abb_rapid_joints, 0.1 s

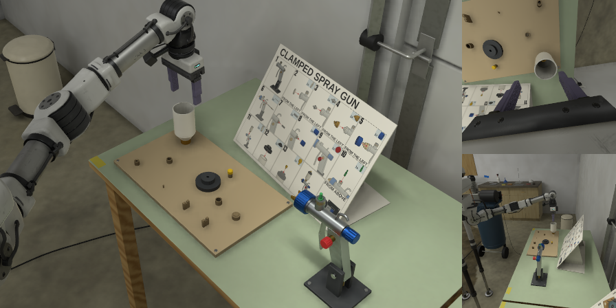R joints -27 92 65 42 -72 -105 -1, 929 86 174, 3 -1 -100, 21 98 0, 77. Torso joints 627. Base. Camera -36 -702 1030, 63 42 -65, 55 -83 -1
MoveAbsJ [-26.5,91.7,65.3,41.6,-72.4,-105.4,-0.9], vmax, fine, tool0;
g_MoveTo 76.7;
Set_torso [626.5];
Set_base [0.0,0.0,0.0];

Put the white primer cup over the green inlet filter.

MoveAbsJ [-24.8,91.0,65.9,35.8,-70.9,-104.1,-1.9], vmax, fine, tool0;
Set_base [-0.1,-0.1,0.0];
